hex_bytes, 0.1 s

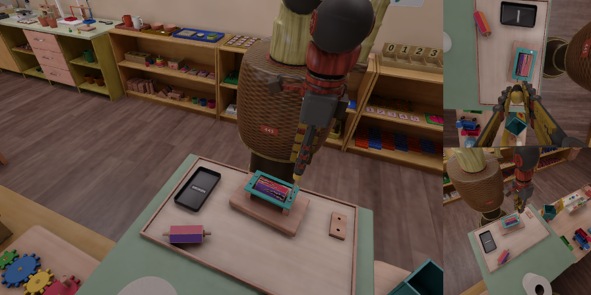R 173 373 392, 0 100 0, 32 0 95, 24. Camera 1312, 0 65 76, 100 0 0

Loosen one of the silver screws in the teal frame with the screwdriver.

7FF806803800800AD9E28
